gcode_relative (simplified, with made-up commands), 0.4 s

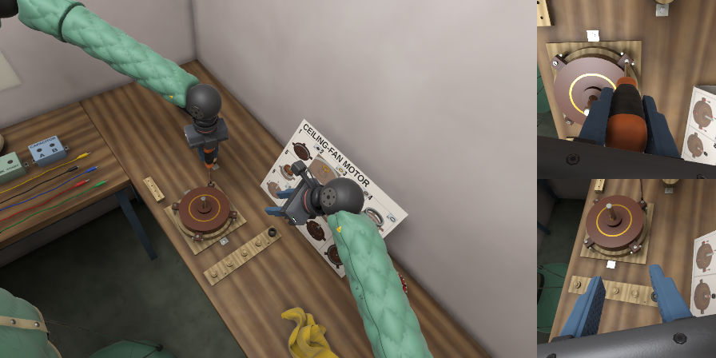R 690 49 1102, -22 62 -76, 94 35 1, 46. L 654 320 1035, 0 -1 -100, 97 -24 0, 29. Base. Camera 370 -218 1801, 41 40 -82, 79 -60 10

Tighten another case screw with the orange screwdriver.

T2 G91 G1 X0.1 Y0.8 Z-8.4 A0.0 B0.0 C0.0 S19.1
